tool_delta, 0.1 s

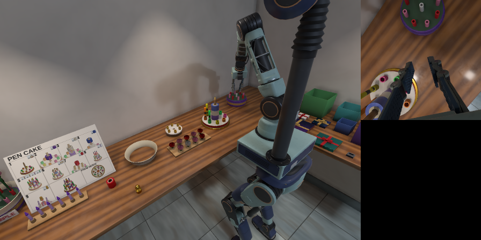R 365 558 1247, 4 95 32, 100 -1 -8, 34. Base. Camera 773, -6 53 85, 99 11 0

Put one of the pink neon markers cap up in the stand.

R507553506497500505500 B500500500
